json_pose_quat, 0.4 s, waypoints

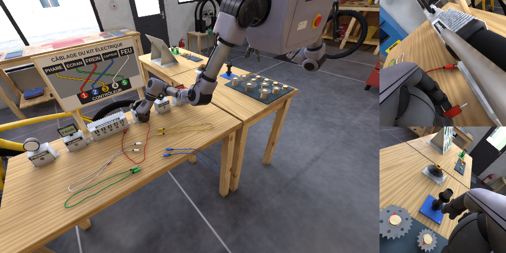R 400 -330 214, 0 2 -100, 100 0 0, 96, tips 15 -12 123, 26 105 124, 5 106 125, -16 106 122, -40 102 103. L 425 538 48, 0 -1 -100, 9 -100 1, 6, tips 13 -33 125, 21 -55 125, 5 -54 125, -12 -43 56, -28 -40 51. Base. Camera -460 742 672, 67 -39 -63, -55 -83 -7
{"right": {"position": [0.400, -0.330, 0.214], "rotation": [0.009, -0.708, -0.706, -0.007], "gripper": 0.096, "thumb": [0.015, -0.012, 0.123], "index": [0.026, 0.105, 0.124], "middle": [0.005, 0.106, 0.125], "ring": [-0.016, 0.106, 0.122], "little": [-0.040, 0.102, 0.103]}, "left": {"position": [0.425, 0.538, 0.048], "rotation": [0.003, 0.999, 0.046, -0.001], "gripper": 0.006, "thumb": [0.013, -0.033, 0.125], "index": [0.021, -0.055, 0.125], "middle": [0.005, -0.054, 0.125], "ring": [-0.012, -0.043, 0.056], "little": [-0.028, -0.040, 0.051]}, "base": [0.000, 0.000, 0.000]}

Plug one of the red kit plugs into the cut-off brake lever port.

{"right": {"rotation": [0.010, -0.708, -0.706, -0.007]}, "left": {"position": [0.441, 0.539, 0.047], "rotation": [0.001, 0.999, 0.045, 0.001], "gripper": 0.000, "thumb": [0.016, -0.048, 0.121], "index": [0.020, -0.048, 0.122], "middle": [0.005, -0.050, 0.123], "little": [-0.027, -0.040, 0.051]}}
